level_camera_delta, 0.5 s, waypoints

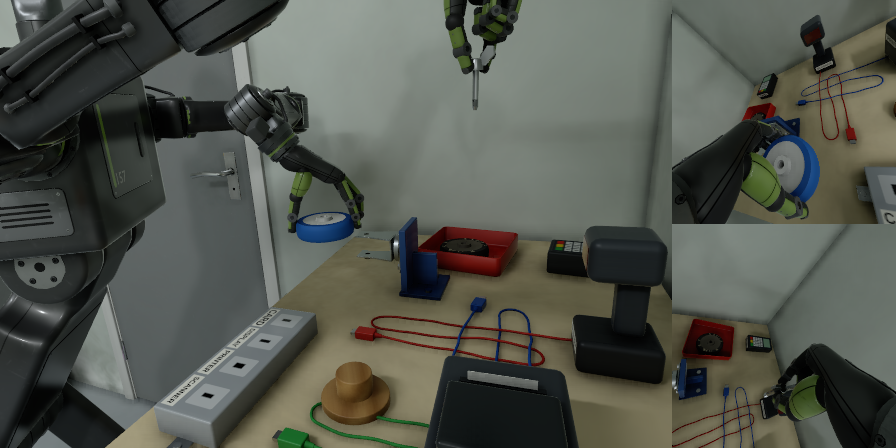R 186 -34 584, 0 100 0, 91 0 41, 4, tips 15 33 124, 16 59 126, 7 45 62, -10 43 56, -22 42 51. L -34 198 695, 0 100 -1, -100 -1 -7, 94, tips 15 10 123, 21 -100 126, 4 -99 126, -13 -96 122, -28 -97 106. Base. Camera 351, -2 28 96, 100 8 0

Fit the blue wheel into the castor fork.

R499500501500500500496t501514495i502487495m500500500r500500500l500500500 L486498626501438500485t501474503i498520503m500508500r500500500 B500500500
